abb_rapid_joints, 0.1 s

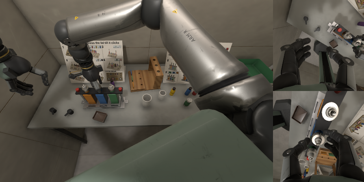R joints 106 5 -110 82 -74 19 166, 549 8 182, -1 -1 -100, 100 1 -1, 46, tips 0 -33 145, 23 21 147, 0 31 146, -23 24 147. L joints 129 33 -124 96 -76 30 -119, 557 230 301, 0 0 -100, 7 -100 0, 44, tips 0 32 145, 23 -30 147, 0 -30 147, -23 -30 147. Torso joints 751. Base. Head -26 55. Camera 121 -30 667, 51 -25 -82, -43 -90 0
T_ROB_R: MoveAbsJ [106.4,4.8,-110.1,81.9,-74.1,19.0,166.1], vmax, fine, tool0;
T_ROB_R: g_MoveTo 46.0;
T_ROB_R: Set_thumb [0.0,-32.5,144.9];
T_ROB_R: Set_index [23.0,21.2,146.7];
T_ROB_R: Set_middle [0.0,31.1,146.0];
T_ROB_R: Set_ring [-23.0,24.0,146.7];
T_ROB_L: MoveAbsJ [129.2,33.2,-124.2,96.3,-75.7,30.4,-118.7], vmax, fine, tool0;
T_ROB_L: g_MoveTo 44.2;
T_ROB_L: Set_thumb [0.0,31.7,144.8];
T_ROB_L: Set_index [23.0,-30.3,146.5];
T_ROB_L: Set_middle [0.0,-30.2,146.6];
T_ROB_L: Set_ring [-23.0,-30.1,146.6];
Set_torso [751.4];
Set_base [0.0,0.0,0.0];
Set_head [-25.6,55.0];

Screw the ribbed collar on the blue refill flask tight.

T_ROB_R: g_MoveTo 48.6;
T_ROB_R: Set_thumb [0.0,-33.5,144.9];
T_ROB_R: Set_index [23.0,29.3,146.4];
T_ROB_R: Set_middle [0.0,32.1,147.0];
T_ROB_R: Set_ring [-23.0,29.6,146.6];
T_ROB_L: g_MoveTo 43.6;
T_ROB_L: Set_thumb [0.0,31.4,144.7];
T_ROB_L: Set_index [23.0,-30.4,146.6];
T_ROB_L: Set_middle [0.0,-30.5,146.5];
T_ROB_L: Set_ring [-23.0,-29.2,147.0];
